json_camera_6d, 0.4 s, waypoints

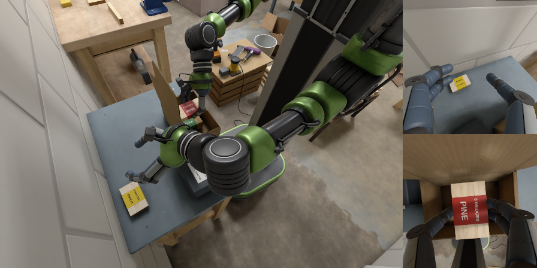R -41 -96 697, -33 63 70, -49 -75 45, 55, tips 0 -36 145, 12 36 147, -12 36 147. L -149 58 448, -84 30 45, -4 -86 50, 60, tips 0 39 145, 12 -38 147, -12 -38 147. Base. Camera 662, 2 -53 -85
{"right": {"position": [-0.041, -0.096, 0.697], "rotation": [-0.810, 0.194, -0.554, -0.486, -0.751, 0.447], "gripper": 0.055, "thumb": [0.000, -0.036, 0.145], "index": [0.012, 0.036, 0.147], "middle": [-0.012, 0.036, 0.147]}, "left": {"position": [-0.149, 0.058, 0.448], "rotation": [-0.543, -0.402, -0.737, -0.041, -0.864, 0.502], "gripper": 0.060, "thumb": [0.000, 0.039, 0.145], "index": [0.012, -0.038, 0.147], "middle": [-0.012, -0.038, 0.147]}, "base": [0.000, 0.000, 0.000]}

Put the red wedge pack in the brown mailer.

{"right": {"position": [-0.051, -0.064, 0.739], "rotation": [-0.806, 0.179, -0.564, -0.483, -0.750, 0.452], "gripper": 0.041, "thumb": [0.000, -0.028, 0.144], "index": [0.012, 0.028, 0.146], "middle": [-0.012, 0.029, 0.146]}, "left": {"position": [-0.149, 0.058, 0.448], "rotation": [-0.543, -0.401, -0.738, -0.041, -0.865, 0.500], "gripper": 0.060, "thumb": [0.000, 0.039, 0.145], "index": [0.012, -0.038, 0.147], "middle": [-0.012, -0.038, 0.147]}, "base": [0.000, 0.000, 0.000]}
